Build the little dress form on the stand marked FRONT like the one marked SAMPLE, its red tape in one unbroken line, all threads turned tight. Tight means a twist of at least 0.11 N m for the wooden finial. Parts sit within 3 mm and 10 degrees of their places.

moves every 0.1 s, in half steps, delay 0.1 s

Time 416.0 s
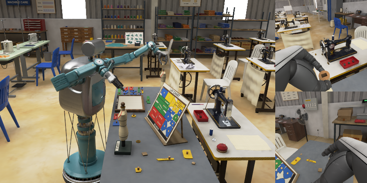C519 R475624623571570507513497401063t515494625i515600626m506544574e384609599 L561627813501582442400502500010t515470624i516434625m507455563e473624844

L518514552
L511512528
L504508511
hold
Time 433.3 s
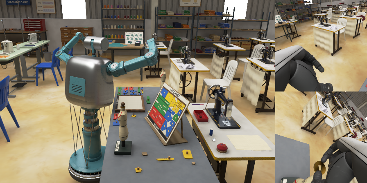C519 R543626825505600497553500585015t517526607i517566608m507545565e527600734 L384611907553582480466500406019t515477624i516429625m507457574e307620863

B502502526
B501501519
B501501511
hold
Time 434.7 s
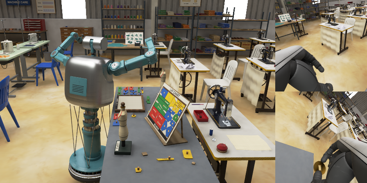C519 R538625837506600497546500589015t517526607i517566608m507545565e528600748 L373611907555582484473500404019t515477624i516429625m507457574e297620856

R552488463502500501500
R570494449502502504500
R580506440502502504500
R583520437502502504500
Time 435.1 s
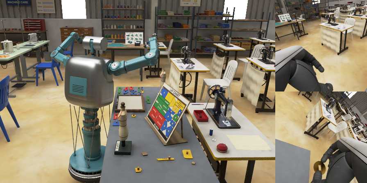C519 R548623829504600498547500588015t517526607i517566608m507545565e529603742 L373611907555582484473500404019t515477624i516429625m507457574e297620856

R577530440502502504500
R564532449502504504500
R549530461
R532522475
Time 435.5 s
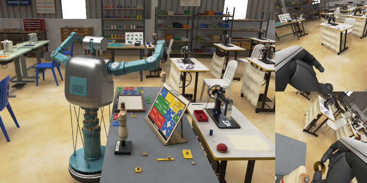C519 R564628817501600500548500588015t517526607i517566608m507545565e529610734 L373611907555582484473500404019t515477624i516429625m507457574e297620856

R517516486500500500500
R507510495
hold
hold
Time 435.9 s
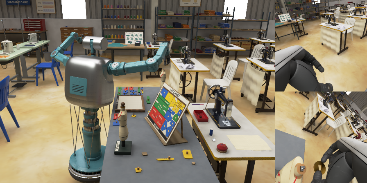C519 R568632813500600500549500587015t517526607i517566608m507545565e529612732 L373611907555582484473500404019t515477624i516429625m507457574e297620856

hold
R496502502502500501500
R490504502503502503500
R487510502505502507500
R483516504505502510500
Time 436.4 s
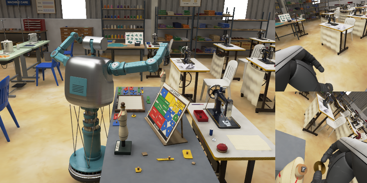C519 R567633813499600501549500587015t517526607i517566608m507545565e529613731 L373611907555582484473500404019t515477624i516429625m507457574e297620856

R482520506505504510500
R483520504506504508500
R487516502
R492512501503500503500
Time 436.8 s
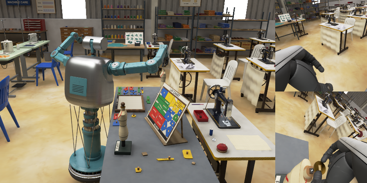C519 R564637815493600505551499586015t517526607i517566608m507545565e529615729 L373611907555582484473500404019t515477624i516429625m507457574e297620856

R496510502
R499510502
R500510500
R500510500
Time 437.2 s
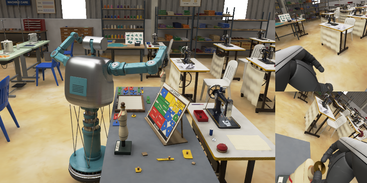C519 R562639815492599506551499586015t517526607i517566608m507545565e529616728 L373611907555582484473500404019t515477624i516429625m507457574e297620856

R500510500
R500512500
R500512500
R500512500t500501499
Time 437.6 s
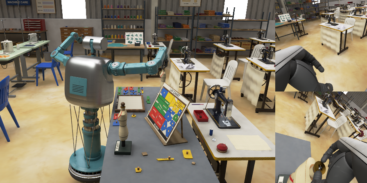C519 R562641815492599506551499586015t517526607i517566608m507545565e529617728 L373611907555582484473500404019t515477624i516429625m507457574e297620856

Rt500501500i500499500
Rt500499500i500501500
Rt500498500i500502500
Rt500497500i500503500
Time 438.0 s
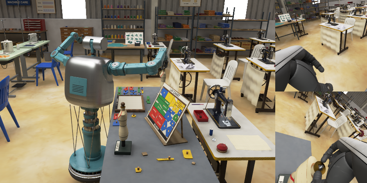C519 R562643815492599506551499586015t517526607i517566608m507545565e529617727 L373611907555582484473500404019t515477624i516429625m507457574e297620856

Rt499493500i499508500m500499504
Ri499508500m500499507
Rm500499507
Rt500499500m500500505
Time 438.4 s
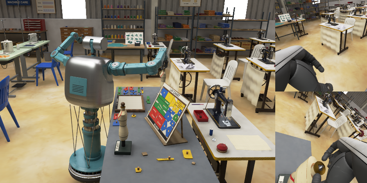C519 R562643815492599506551499586024t516519607i517573608m507544568e529617727 L373611907555582484473500404019t515477624i516429625m507457574e297620856

hold
Rm500500502
hold
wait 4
Re502512504 Le501500498
